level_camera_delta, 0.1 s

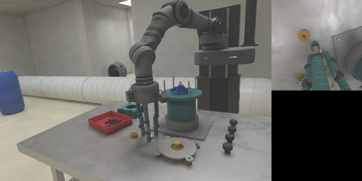R 22 327 628, 1 100 0, 15 0 99, 42. Camera 1104, -2 23 97, 100 9 0

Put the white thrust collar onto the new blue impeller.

R500502500500500500500
